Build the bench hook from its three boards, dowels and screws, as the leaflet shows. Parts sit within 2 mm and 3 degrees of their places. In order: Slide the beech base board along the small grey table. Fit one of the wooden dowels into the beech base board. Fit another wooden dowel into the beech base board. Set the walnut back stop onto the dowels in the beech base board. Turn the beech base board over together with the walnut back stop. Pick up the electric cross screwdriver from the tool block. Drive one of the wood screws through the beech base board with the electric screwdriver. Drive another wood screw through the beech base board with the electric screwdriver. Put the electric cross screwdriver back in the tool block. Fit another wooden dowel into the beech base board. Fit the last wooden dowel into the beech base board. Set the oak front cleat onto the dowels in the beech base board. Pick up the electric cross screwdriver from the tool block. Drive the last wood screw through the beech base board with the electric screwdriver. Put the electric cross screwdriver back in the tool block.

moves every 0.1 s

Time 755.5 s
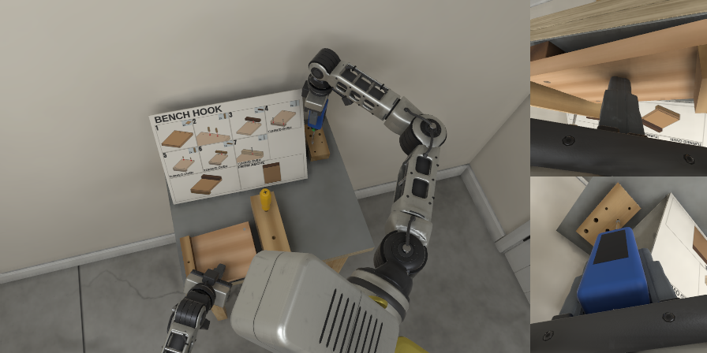C563 R532766432500600500464500407042e587720386 L466803332524568569406499534000e436759224

hold
hold
R500492501
R500478500
R500466498
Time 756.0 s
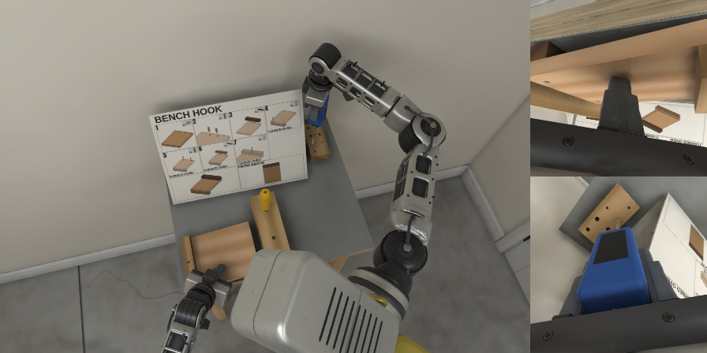C563 R532760432500600500464500407042e586719386 L466803332525569568406499534000e436759224

R503465492
R509471477500502501500
R513478463500503501500
R510482459500503500500
R501485461500503500500
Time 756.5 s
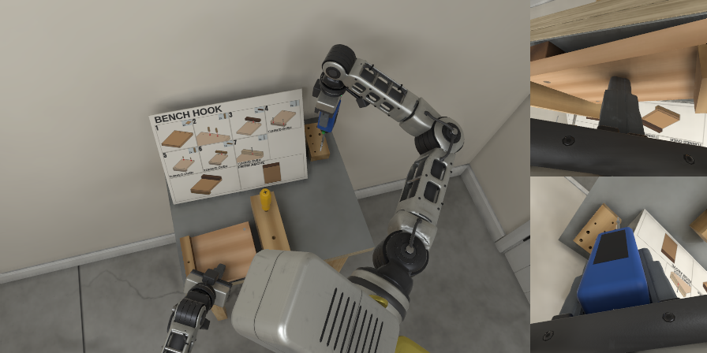C563 R536746416500600501460501408042e595717383 L466803332524569568406499534000e436759224

R487489465
R474492469499502500500
R463495473499502500500e477494509
R457496476e470493511
R454497477500502500500e465495511
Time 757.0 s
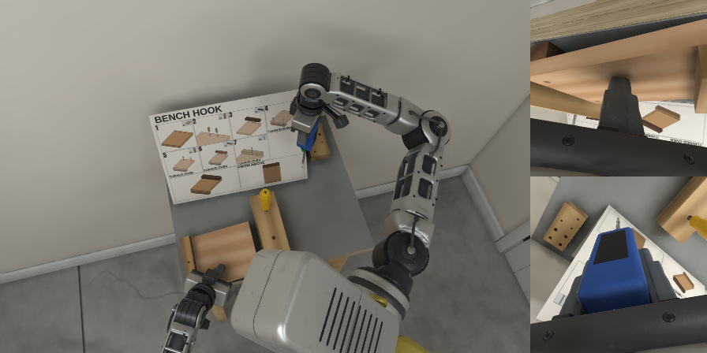C563 R519743400499600501457500410042e587715386 L466803332525569568406499534000e436759224

R454498478e463494509
R454498479499502500500
R453497481
R452499482500502501500e457491502
R452500483500503501500e458489499
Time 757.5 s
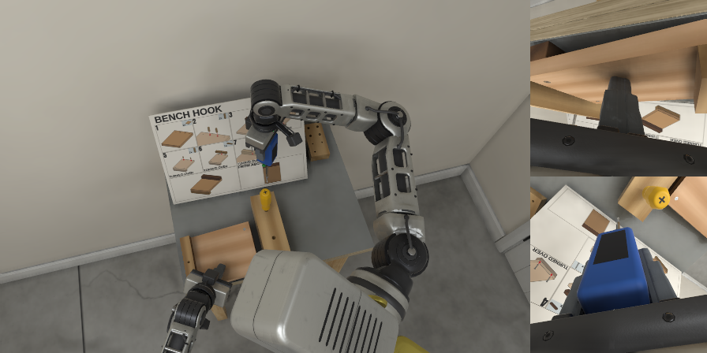C563 R493742389500600500453500412042e564711389 L466803332525569568406499534000e436759224

R453500482500503500500e458490496
R455501480500502500500e456491493
R458502476501502499500
R461502472501502499500
R465504467501502498500
